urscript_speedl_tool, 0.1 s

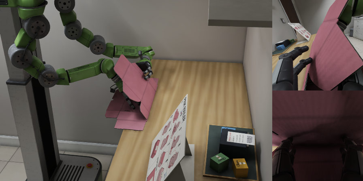R -19 1045 1815, 67 73 -12, 17 0 98, 126, tips 18 -76 146, 18 74 146, -18 73 147, -18 -74 147. L -2 965 1925, -17 13 -98, -94 28 20, 49, tips 18 33 147, 18 -33 147, -18 -22 144, -18 33 147. Base. Camera 1931, -1 48 88, 100 3 0

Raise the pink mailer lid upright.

speedl(in_tool([0.000, 0.003, 0.012, 0.00, 0.65, 0.00]), a=5) # right
rq_move(15) # right
set_thumb([0.000, 0.000, 0.000]) # right
set_index([0.000, 0.000, 0.000]) # right
set_middle([0.000, 0.000, 0.000]) # right
set_ring([0.000, 0.000, 0.000]) # right
speedl(in_tool([0.057, -0.104, 0.002, 0.18, 0.16, -0.71]), a=5) # left
rq_move(156) # left
set_thumb([0.000, 0.000, 0.000]) # left
set_index([0.000, 0.000, 0.000]) # left
set_middle([0.000, -0.021, 0.007]) # left
set_ring([0.000, 0.000, 0.000]) # left
set_base([0.000, 0.000, 0.00])
